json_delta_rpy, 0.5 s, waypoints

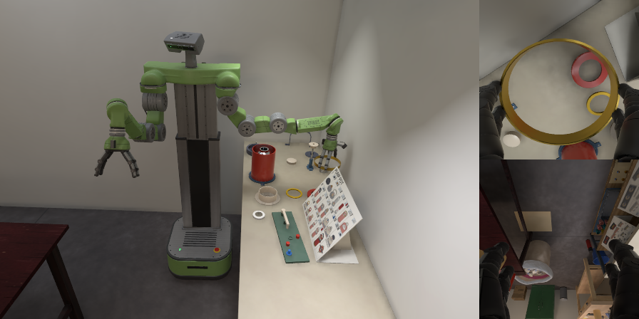R 637 -225 418, 41 -2 -91, 0 100 -2, 126, tips 18 -74 147, 18 74 147, -18 74 147, -18 -74 147. L 110 785 195, 0 1 -100, 84 -55 -1, 126, tips 19 81 142, 18 -80 143, -18 -81 143, -18 81 142. Base. Camera 1683 257 1086, -87 1 -49, -1 100 2

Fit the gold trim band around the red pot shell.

{"right": {"position": {"x": -0.3, "y": 0.1, "z": 0.2}, "rotation": {"roll": 0.1, "pitch": 0.1, "yaw": 0.0}, "index": {"index_x": 0.0, "index_y": -0.1, "index_z": 0.0}, "middle": {"middle_x": 0.0, "middle_y": -0.1, "middle_z": 0.0}, "ring": {"ring_x": 0.0, "ring_y": 0.1, "ring_z": 0.0}}, "left": {"position": {"x": 76.2, "y": -9.7, "z": 105.1}, "rotation": {"roll": -0.4, "pitch": 0.0, "yaw": 2.0}, "thumb": {"thumb_x": -1.5, "thumb_y": -13.0, "thumb_z": 5.0}, "index": {"index_x": 1.0, "index_y": 19.0, "index_z": 6.0}, "middle": {"middle_x": 1.0, "middle_y": 21.0, "middle_z": 7.0}, "ring": {"ring_x": 1.0, "ring_y": -23.9, "ring_z": 7.9}}}
